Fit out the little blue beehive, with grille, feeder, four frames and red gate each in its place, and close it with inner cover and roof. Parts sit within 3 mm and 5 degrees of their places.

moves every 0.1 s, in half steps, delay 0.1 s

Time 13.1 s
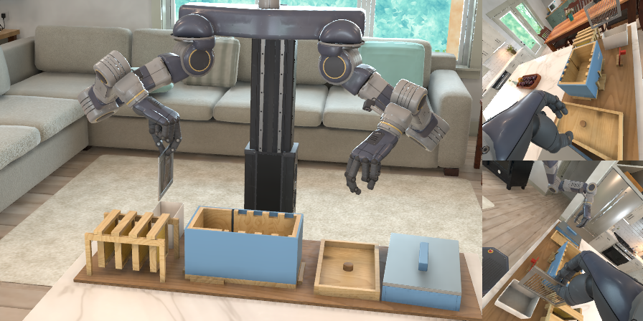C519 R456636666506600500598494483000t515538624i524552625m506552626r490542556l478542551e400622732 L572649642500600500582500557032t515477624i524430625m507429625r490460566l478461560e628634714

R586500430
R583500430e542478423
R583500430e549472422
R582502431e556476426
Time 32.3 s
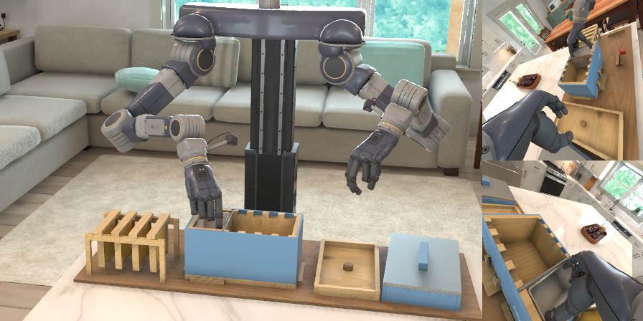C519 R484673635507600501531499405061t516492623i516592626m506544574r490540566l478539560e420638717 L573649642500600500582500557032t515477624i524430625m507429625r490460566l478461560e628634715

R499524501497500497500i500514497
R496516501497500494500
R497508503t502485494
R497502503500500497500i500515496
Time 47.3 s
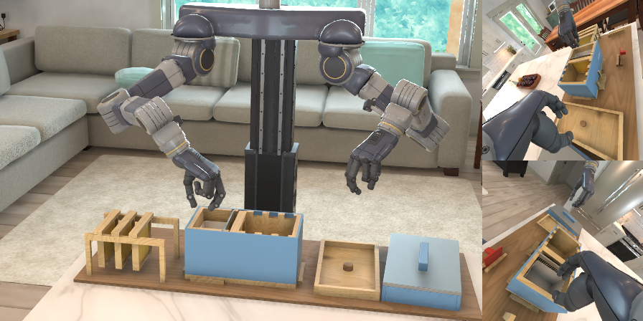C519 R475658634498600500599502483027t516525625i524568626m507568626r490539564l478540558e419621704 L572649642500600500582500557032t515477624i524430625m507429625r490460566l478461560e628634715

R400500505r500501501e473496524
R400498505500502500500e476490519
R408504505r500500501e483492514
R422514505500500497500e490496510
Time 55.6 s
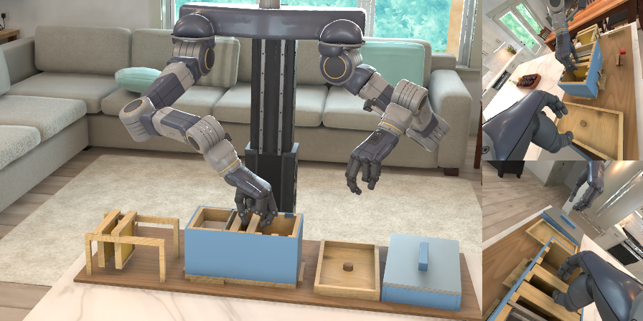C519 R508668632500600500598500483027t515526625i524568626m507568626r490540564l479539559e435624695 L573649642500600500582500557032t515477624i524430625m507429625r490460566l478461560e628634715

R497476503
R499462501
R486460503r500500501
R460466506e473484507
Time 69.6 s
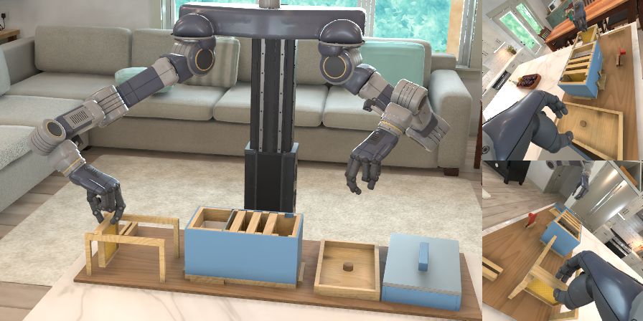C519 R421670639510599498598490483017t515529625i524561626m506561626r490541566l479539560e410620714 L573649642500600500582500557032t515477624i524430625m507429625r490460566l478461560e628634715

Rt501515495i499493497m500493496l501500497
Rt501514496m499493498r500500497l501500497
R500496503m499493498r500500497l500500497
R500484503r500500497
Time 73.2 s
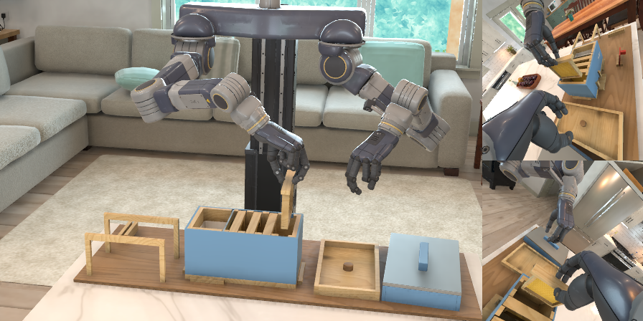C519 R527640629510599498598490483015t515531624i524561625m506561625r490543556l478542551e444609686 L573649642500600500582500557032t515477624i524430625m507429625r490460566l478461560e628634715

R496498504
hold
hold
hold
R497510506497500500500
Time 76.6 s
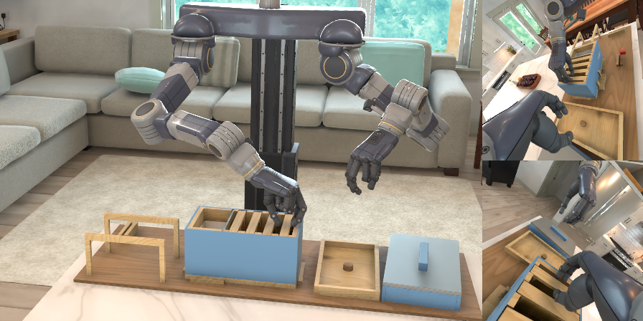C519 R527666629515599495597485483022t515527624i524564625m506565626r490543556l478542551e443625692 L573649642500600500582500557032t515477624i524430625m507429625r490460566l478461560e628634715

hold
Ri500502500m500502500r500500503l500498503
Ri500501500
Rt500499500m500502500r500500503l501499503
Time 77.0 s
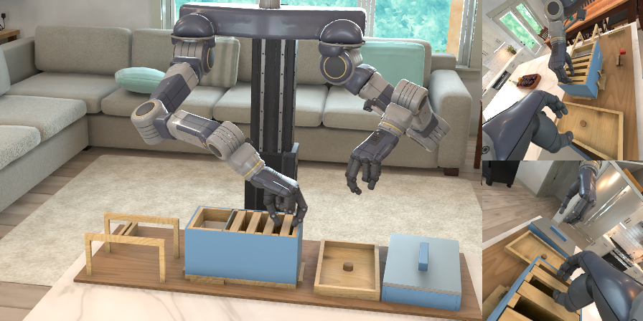C519 R527666629515599495597485483025t515527624i524568625m506566626r490542558l478541552e443625692 L573649642500600500582500557032t515477624i524430625m507429625r490460566l478461560e628634715

R499496504
R499492504r500498502l501500501
R497488503r500498503l500499502
R497476503r500498503l500498503
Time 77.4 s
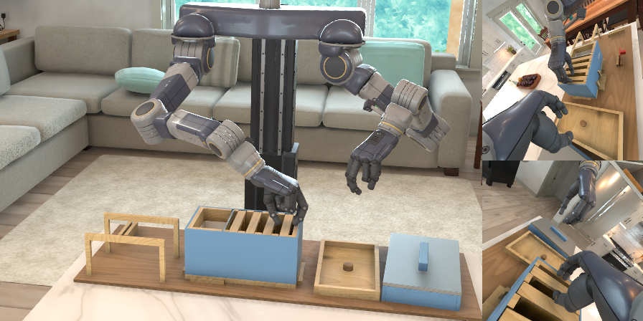C519 R527665629515599495597485483027t515526624i524568625m506568626r490541560l479540554e443625692 L573649642500600500582500557032t515477624i524430625m507429625r490460566l478461560e628634715

R497462503r500499504
R497458503r500500502l501500502
R497460503r500500502l501500502e496476490
R499472504r500500502
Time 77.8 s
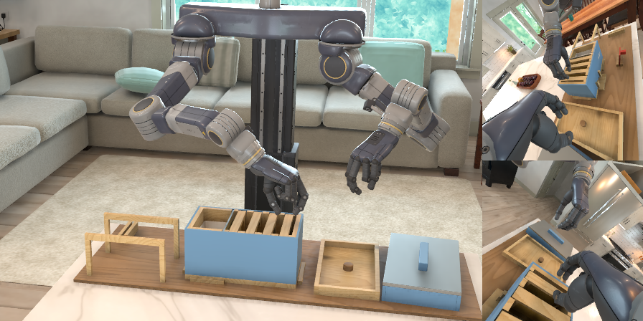C519 R527658629515599495597485483027t515526624i524568625m506568626r490540564l479539558e442622691 L573649642500600500582500557032t515477624i524430625m507429625r490460566l478461560e628634715

R500486503
R499496501l500501501
hold
hold
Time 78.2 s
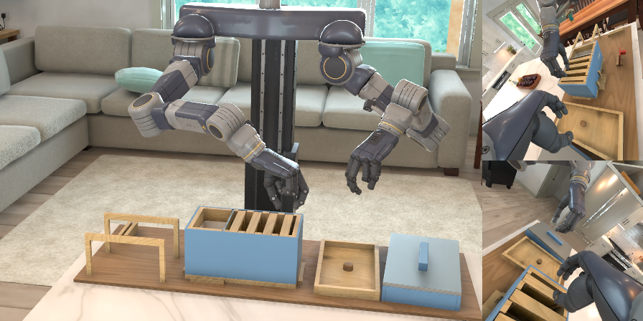C519 R527655629514599495597485483027t515526624i524568625m506568626r490540566l479539559e442619690 L573649642500600500582500557032t515477624i524430625m507429625r490460566l478461560e628634714

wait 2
Rt500496501i499506501m500496497
R499498504t500484503i497518503m499484486
Rt500472501i495529501m499479470
Rt501469498i494529497m500483460
Rt501478496i495518495m501493467
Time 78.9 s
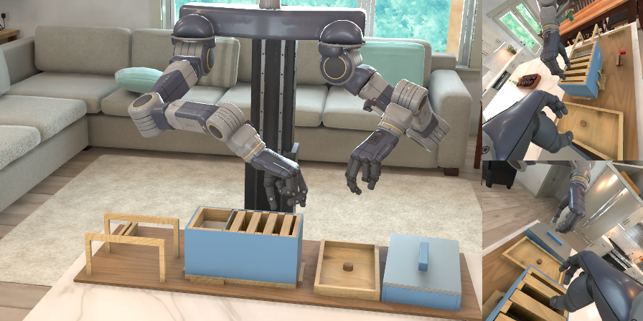C519 R527655629515599495597485483044t514510627i521587628m505551609r490540566l479539560e442619690 L573649642500600500582500557032t515477624i524430625m507429625r490460566l478461560e628634715

Rm501497485
Ri498503499m500499494
Rm500500497
Rm500501497
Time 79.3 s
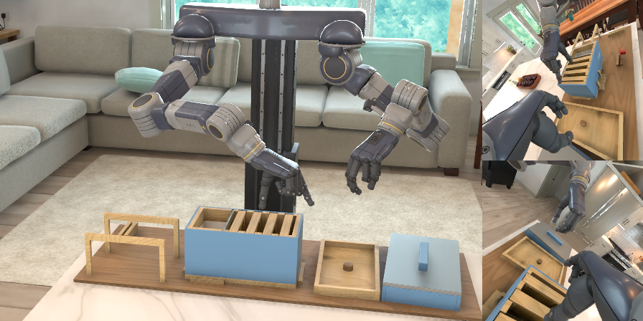C519 R527655629515599495597485483069t515488623i516602625m506543577r490540566l479539560e442619690 L573649642500600500582500557032t515477624i524430625m507429625r490460566l478461560e628634715

Rt500504501i500498500
R492500511496500501500t500516501i500489501
R483500526490500504500t500517502i500488501
R468502547483502506500t500514500i500490499
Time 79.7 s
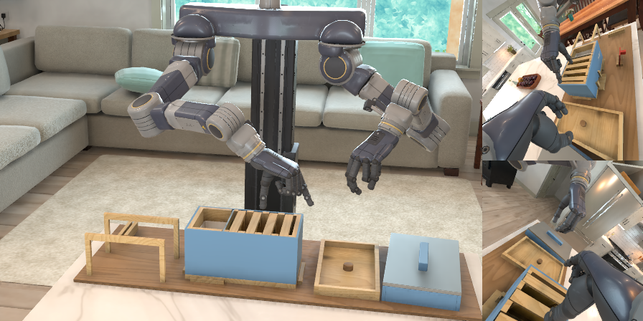C519 R526656630514599494597485483062t515494624i515599626m506544574r490540566l479539560e441620690 L573649642500600500582500557032t515477624i524430625m507429625r490460566l478461560e628634715

R454504567477502509500t500513500i500490500
R443506584472502512500t500512500i500488500e416518560
R437506595468504513500t500512500i500488500e413516571
R437508601465504513500t500510500i500489500e419520583
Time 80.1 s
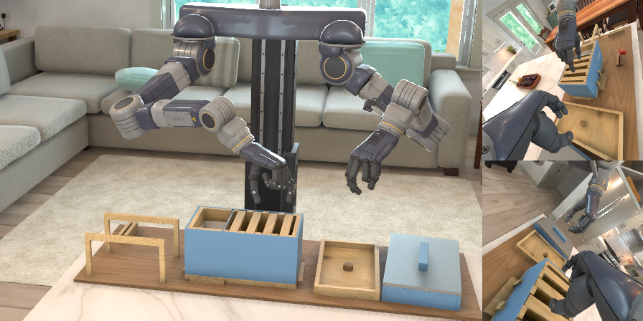C519 R517657642507597477598489483036t515513624i515583626m506544574r490540566l479539560e426624700 L573649642500600500582500557032t515477624i524430625m507429625r490460566l478461560e628634715

R439508599465502513500t500508500i500489500
R437508598466502514500t500500499i500496500
R437510598466502514500t500498500i500498500
R438520594468502513500t500499500i500498500
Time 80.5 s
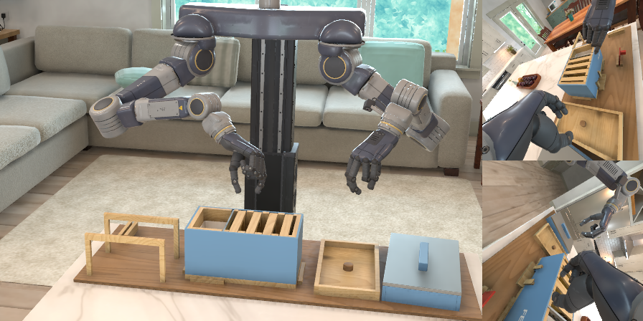C519 R503658662497588453598494483020t515523624i515571626m506544574r490540566l479539560e410629721 L573649642500600500582500557032t515477624i524430625m507429625r490460566l478461560e628634715

R443536587470502513500t500507499i500492498m500500499r500500499l500500499
R458554565477502511500t500504500i500498500m501500500r500501500l500499500
R475572537487502507500i500497500m501500500
R489572517t501506499i501493499m500500498r500500498l500500498
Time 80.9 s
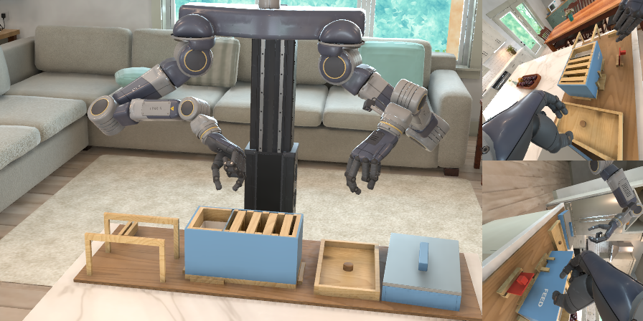C519 R491665679489575434598498482015t515525624i515566625m506544574r490540566l479539559e404636752 L572649642500600500582500557032t515477624i524430625m507429625r490460566l478461560e628634714

R496554507499500501500t500502500i500498500m499500500r500499500l500501500
R499532501t499499500i499504500m499500501r500500501l500500501
Rt499497501r500500501
hold
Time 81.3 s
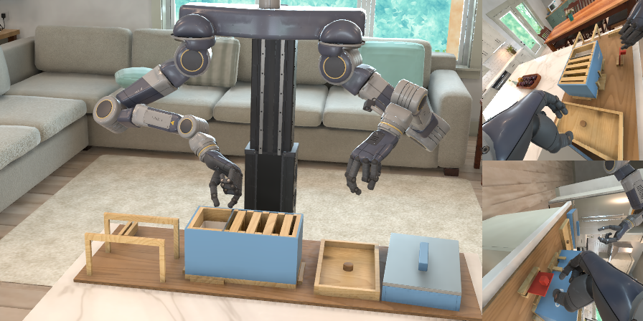C519 R490677681488573433598499482012t515527624i516565625m506544574r490540566l478539559e405639761 L573649642500600500582500557032t515477624i524430625m507429625r490460566l478461560e628634714

hold
hold
hold
hold
hold
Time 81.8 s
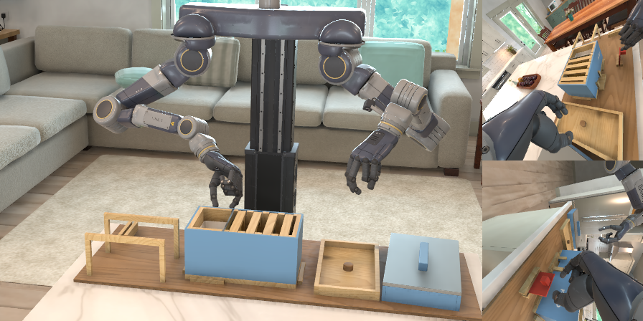C519 R490677681488573433598499482016t515525625i515568625m506544574r490540566l478539560e405639761 L573649642500600500582500557032t515477624i524430625m507429625r490460566l478461560e628634714

hold
R500500500
hold
R500500503
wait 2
R500504503
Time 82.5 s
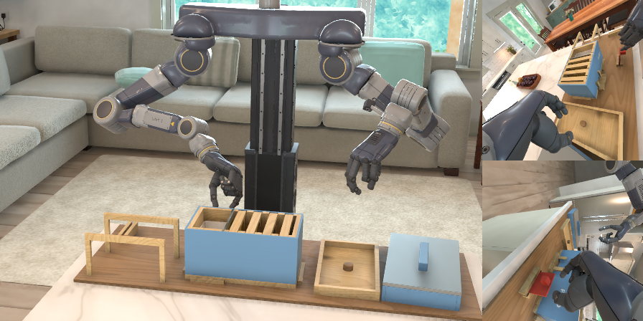C519 R490677681488573433598499482016t515525625i515568625m506544574r490540566l478539560e405639761 L573649642500600500582500557032t515477624i524430625m507429625r490460566l478461560e628634714

R500512506
R499522507
R499530507503498500500t500502500
R499530504t500506500i500497501
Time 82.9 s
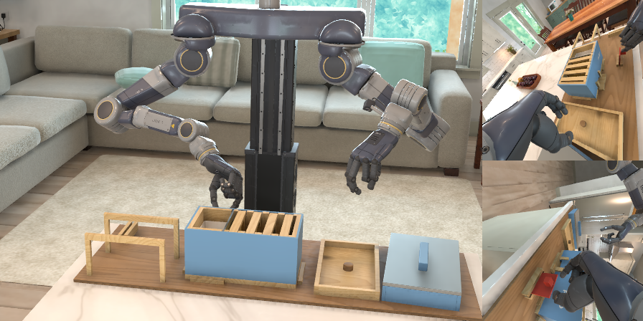C519 R490680681488573433598499482016t515525625i515568625m506544574r490540566l478539560e406639762 L573649642500600500582500557032t515477624i524430625m507429625r490460566l478461560e628634714

R499526504500500500500t500506500
R500516503t500505500i500495500
Rt500505500i500493500
Rt500505500i500493500
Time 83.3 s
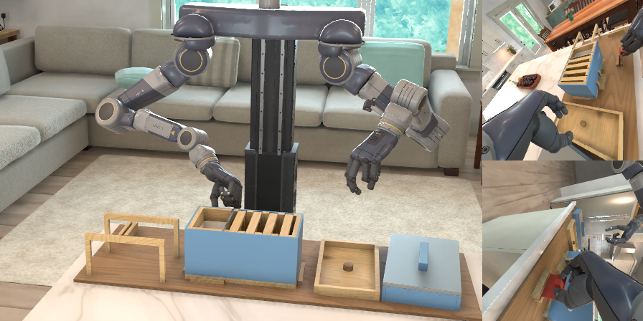C519 R490686682488574433598499482008t515531625i515565626m506544574r490540566l478539560e407640763 L573649642500600500582500557032t515477624i524430625m507429625r490460566l478461560e628634714

Rt500505500i501494500
Rt500501499
R499500501t500506498i501493498m500500499r500500499l501500499
Rt501510497i502489496m500500497r500500497l501500497
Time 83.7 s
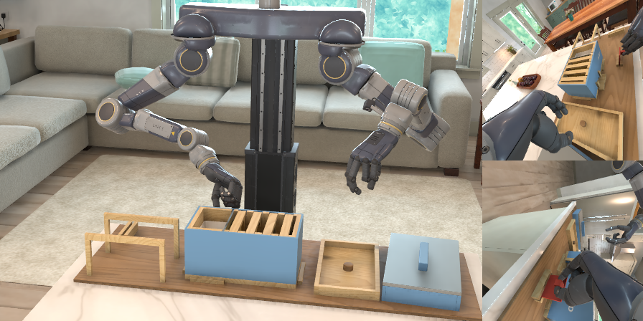C519 R490686682488574433598499482003t515534625i516560626m506544574r490540566l478539560e407640763 L573649642500600500582500557032t515477624i524430625m507429625r490460566l478461560e628634714

Rt501513496i502488495
Rm500500497r500500497l501500497
R500490503m500500497r500500497l501501497
R500474506t501511496m500500497r500500497
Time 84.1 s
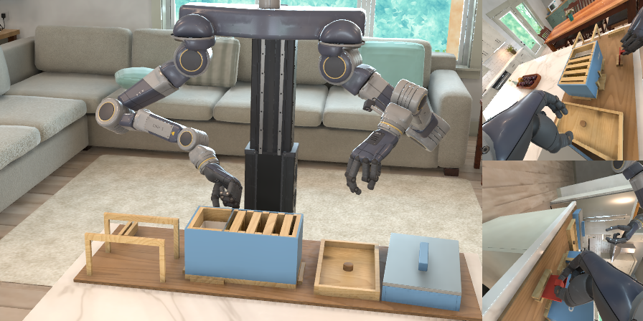C519 R490686682488574433598499482001t515535624i516559625m506544571r490540562l479539556e407640763 L573649642500600500582500557032t515477624i524430625m507429625r490460566l478461560e628634714

R503456506m500500497r500500497l500500498
R506440503m500500497r500500497l500500498
R528440483500500503500
R559456457499500507500m500500497r500501498l500501498e556560412
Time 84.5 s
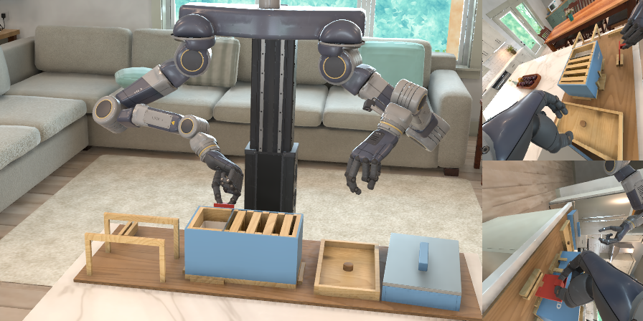C519 R491675681488574433598500482002t515535624i516559625m506544567r491540559l479540553e405638760 L573649642500600500582500557032t515477624i524430625m507429625r490460566l478461560e628634714

R580474441499498510500e590578397
R586482436499500510500m500500497l500501499e615580411
R582490440499500510500t502512497m500501498r499501499l500501499e621566426
R573494446501500510500
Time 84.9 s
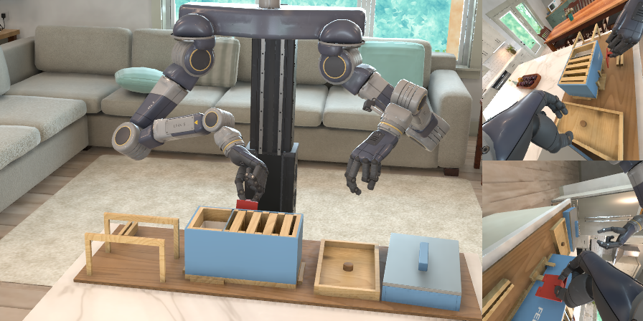C519 R508670668484573433598506483002t515535624i516559625m506544564r491541557l479541552e422653740 L573650642500600500582500557032t515477624i524430625m507429625r490460566l478461560e628634714

R556498454499500507500
R532502462r500502499l500501500
R510504473497500500500
R500502489
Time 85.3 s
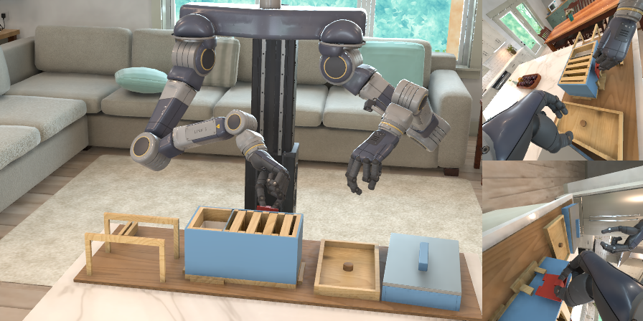C519 R518670658480572433598511482002t515535624i516559625m506545563r490542556l478542551e437656726 L573649642500600500582500557032t515477624i524430625m507429625r490460566l478461560e628634714

R499500499
hold
hold
R497500494
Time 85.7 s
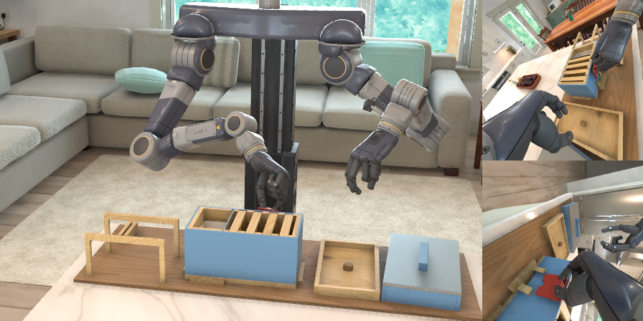C519 R518670657480572433598511483002t516535624i516559625m506545563r490543556l478542551e437655725 L573649642500600500582500557032t515477624i524430625m507429625r490460566l478461560e628634714

R496500487
R497502489
R497504494
R499508499
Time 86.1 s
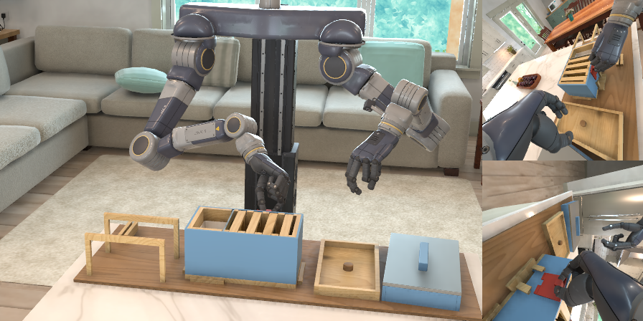C519 R518671655480572433598511483002t516535624i516559625m506545563r490543556l478542551e437655724 L573649642500600500582500557032t515477624i524430625m507429625r490460566l478461560e628634714

R499510499
R501506499
R504504499
R503508500
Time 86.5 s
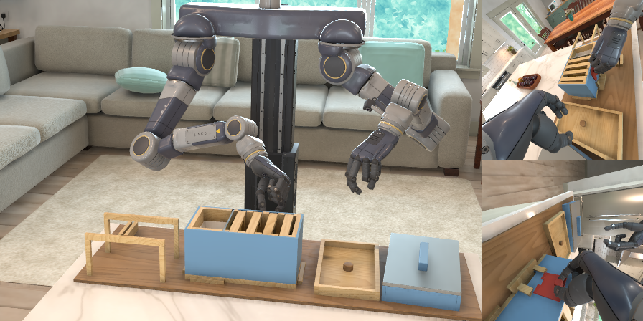C519 R518672655480572433598511483002t516535624i516559625m506545563r490543556l478542551e437655724 L573649642500600500582500557032t515477624i524430625m507429625r490460566l478461560e628634714

R500512500
R497510500
hold
hold
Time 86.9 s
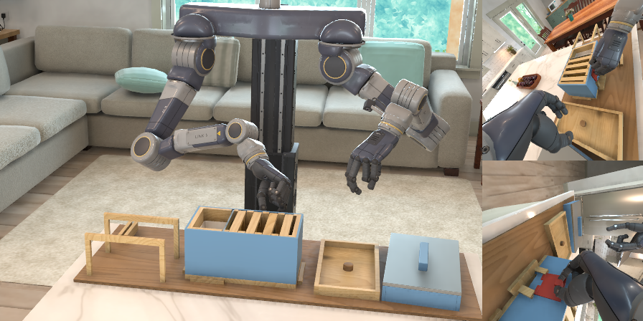C519 R519674655480572433598511483002t516535624i516559625m506545563r490543556l478542551e438656725 L573649642500600500582500557032t515477624i524430625m507429625r490460566l478461560e628634714

hold
R492506503499500490500
R487512504497500480500
R487520504497500483500
R493528504499500490500i501490497
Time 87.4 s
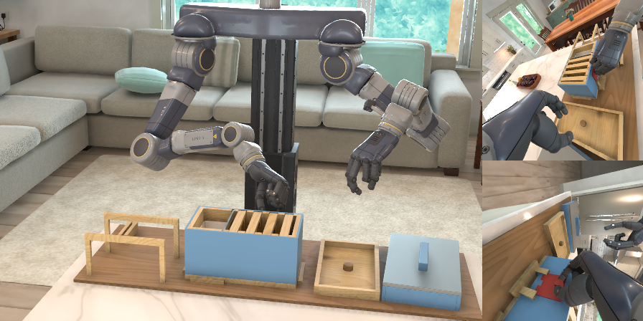C519 R518676655485572432598504483002t516535624i516559625m506545563r490543556l478542551e436658731 L573649642500600500582500557032t515477624i524430625m507429625r490460566l478461560e628634714

R497528503
R500520503
R500512503
R497508503
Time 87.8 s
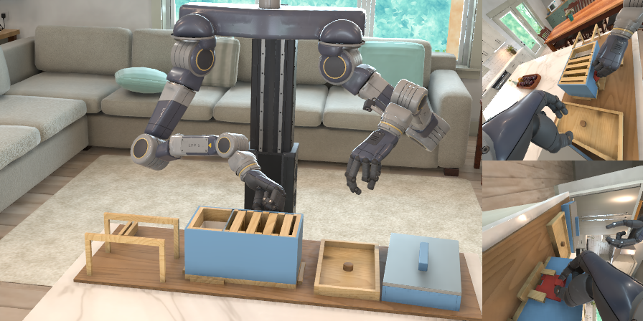C519 R517681655488572432598499483002t516535624i516559625m506545563r490543556l478542551e436660736 L573649642500600500582500557032t515477624i524430625m507429625r490460566l478461560e628634714

R499504501
hold
hold
hold
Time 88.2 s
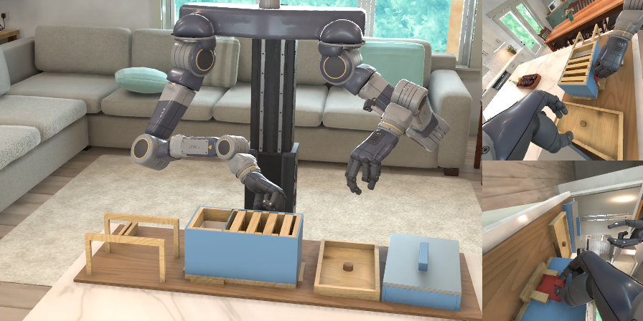C519 R517682655488572432598500483002t516535624i516559626m506545563r490543556l478542551e436660737 L573649642500600500582500557032t515477624i524430625m507429625r490460566l478461560e628634714

Rt501506498i501494498 L497502500499496499500
Rt500501500i500499500 L494508497499490499500
Rt500499500i500502500 L491516494500482500500
R499498504t500498500i499503500 L490522490500474500500
R499496507t500497500i499504500 L487526487500468500500
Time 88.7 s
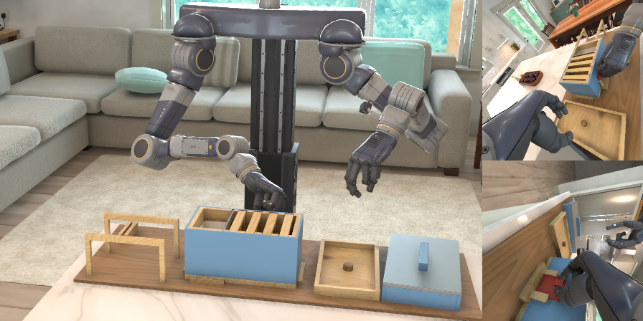C519 R517682655488572432599500483004t515533625i516560626m506545563r490543556l478542551e436660737 L572651641500600500578500563032t515477624i524430625m507429625r490460566l478461560e627636715

R500490511t500492500i499507500m500500502r500499502l500499501 L486530486499464501500
R500480520i500506500m500501504r500497503l501498505 L486532486497464500500
R502468527m500499504r500499505l500499503 L486534486499464499500e483520503
R502448521m500498507r500499503l501498503 L484538487500464500500e482520502
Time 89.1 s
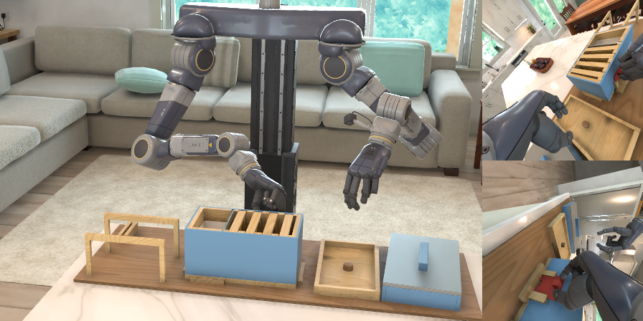C519 R518680657489572432599499483014t515527625i515567626m506545565r490541558l478541553e436660738 L570658637500600500559500581032t515477624i524430625m507429625r490460566l478461560e623641717

R497428509t500499500i500501500m500499506r500500502l501498503 L486546486499464499500e475528503
R486412503503504497500m500501504r500500502 L487564485499464499500e465538510
R470408504507508496500m500500502r500500502 L489578486499468499500e461542517
R441432509514516491500m500500502r500500502l500500502 L490584493500480500500e465538527
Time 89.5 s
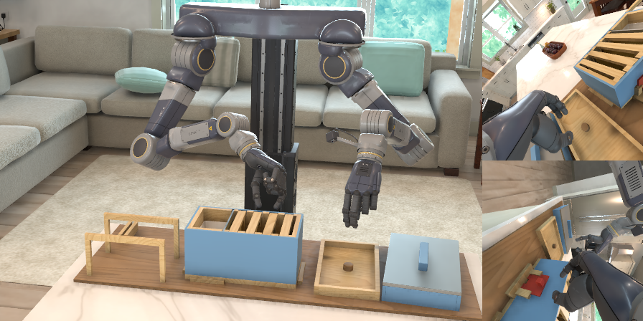C519 R517665660488573433598499482017t515525625i515569626m506544572r490541562l479539557e436658732 L567669634500600500535500594032t515477624i524430625m507429625r490460566l478461560e618647718

R415462512521522487500r500500502 L496578499499492501500e471532530
R403480513523526486500r500500502 L499558504497498500500e480522526
R400486513523526486500m500500501r500500502l500501501 L499538504
R401488512523526486500 L500518503
